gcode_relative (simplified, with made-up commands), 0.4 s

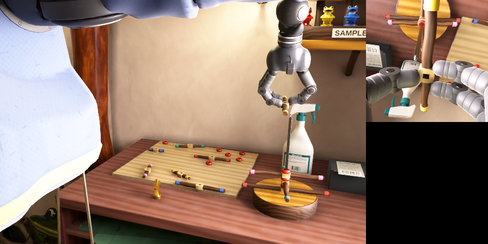R 647 -444 319, 32 5 -95, -17 98 -1, 14, tips 0 -20 159, 15 17 161, -15 16 160. Base. Camera -331 -591 524, 87 42 -27, 43 -90 0

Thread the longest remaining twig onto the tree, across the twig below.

G91 G1 X0.9 Y-9.7 Z-3.1 A-2.7 B0.1 C-0.8 S0.1
